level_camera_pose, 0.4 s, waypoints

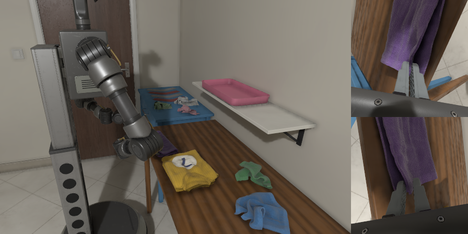R -90 665 1114, 57 62 54, 59 -77 27, 14. L -184 665 1319, 76 64 12, -60 75 -28, 5. Base. Camera 699, 0 38 93, 100 -1 0
R477666529557562554559423527014 L454666580576564512440575472005 B500500500

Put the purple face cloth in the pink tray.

R477666529557562554558423527018 L453666580575565512440575472018
